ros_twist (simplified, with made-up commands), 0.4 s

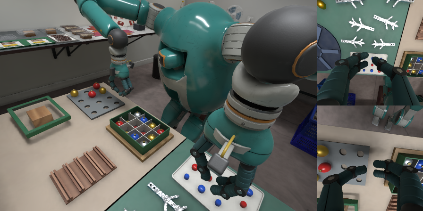R 344 -90 82, 1 0 -100, -37 93 -1, 12, tips 0 -15 129, 12 14 131, -12 14 130. L 403 441 210, 0 0 -100, 21 -98 0, 7, tips 0 13 146, 12 -12 147, -12 -12 146. Base. Camera 601 502 478, -52 -63 -58, -81 58 10

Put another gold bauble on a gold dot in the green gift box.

right_twist: {linear: {x: 0.035, y: -0.218, z: -0.001}, angular: {x: 0.01, y: 0.02, z: 0.07}}
right_gripper: {position: 0.012}
right_thumb: {thumb_x: 0.000, thumb_y: 0.000, thumb_z: 0.000}
right_index: {index_x: 0.000, index_y: 0.000, index_z: 0.000}
right_middle: {middle_x: 0.000, middle_y: 0.000, middle_z: 0.000}
left_twist: {linear: {x: 0.000, y: 0.000, z: 0.000}, angular: {x: 0.00, y: 0.00, z: 0.00}}
left_gripper: {position: 0.007}
left_thumb: {thumb_x: 0.000, thumb_y: 0.000, thumb_z: 0.000}
left_index: {index_x: 0.000, index_y: 0.000, index_z: 0.000}
left_middle: {middle_x: 0.000, middle_y: 0.000, middle_z: 0.000}
cmd_vel: {linear: {x: 0.000, y: 0.000}, angular: {z: 0.000}}
